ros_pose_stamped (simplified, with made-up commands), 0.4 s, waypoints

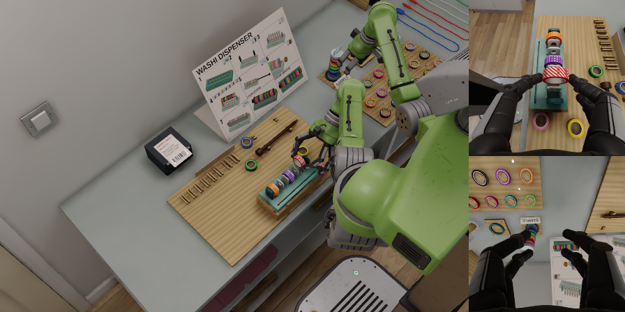R 541 -388 207, 28 0 -96, 0 100 0, 50, tips 18 -33 147, 18 33 147, -18 33 147, -18 -33 147. L 405 -34 130, -1 68 -73, 100 2 0, 37, tips 18 40 147, 18 -13 149, -18 -51 147, -18 61 147. Base. Camera -86 640 1462, 42 -33 -84, -68 -74 -5
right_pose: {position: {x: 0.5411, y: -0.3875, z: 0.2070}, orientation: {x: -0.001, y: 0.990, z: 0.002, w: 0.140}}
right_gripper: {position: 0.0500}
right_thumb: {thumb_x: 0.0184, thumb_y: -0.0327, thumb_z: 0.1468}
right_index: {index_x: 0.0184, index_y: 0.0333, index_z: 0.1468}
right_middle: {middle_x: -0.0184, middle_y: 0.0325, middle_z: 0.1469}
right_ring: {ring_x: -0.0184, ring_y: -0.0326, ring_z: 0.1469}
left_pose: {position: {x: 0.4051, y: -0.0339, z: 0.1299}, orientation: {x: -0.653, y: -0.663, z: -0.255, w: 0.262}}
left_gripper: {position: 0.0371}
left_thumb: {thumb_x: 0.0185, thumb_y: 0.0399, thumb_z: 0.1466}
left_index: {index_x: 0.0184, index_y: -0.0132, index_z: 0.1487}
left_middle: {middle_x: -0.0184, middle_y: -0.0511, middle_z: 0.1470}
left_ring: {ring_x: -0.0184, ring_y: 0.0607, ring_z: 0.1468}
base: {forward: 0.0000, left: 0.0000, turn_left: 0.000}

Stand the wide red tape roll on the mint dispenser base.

right_pose: {position: {x: 0.5409, y: -0.3875, z: 0.2072}, orientation: {x: -0.001, y: 0.990, z: 0.001, w: 0.140}}
right_gripper: {position: 0.0503}
right_thumb: {thumb_x: 0.0184, thumb_y: -0.0331, thumb_z: 0.1466}
right_index: {index_x: 0.0184, index_y: 0.0333, index_z: 0.1471}
right_middle: {middle_x: -0.0184, middle_y: 0.0333, middle_z: 0.1471}
right_ring: {ring_x: -0.0184, ring_y: -0.0333, ring_z: 0.1471}
left_pose: {position: {x: 0.4062, y: -0.0335, z: 0.1254}, orientation: {x: -0.653, y: -0.664, z: -0.256, w: 0.259}}
left_gripper: {position: 0.0221}
left_thumb: {thumb_x: 0.0185, thumb_y: 0.0319, thumb_z: 0.1457}
left_index: {index_x: 0.0184, index_y: -0.0029, index_z: 0.1450}
left_middle: {middle_x: -0.0184, middle_y: -0.0514, middle_z: 0.1468}
left_ring: {ring_x: -0.0184, ring_y: 0.0604, ring_z: 0.1467}
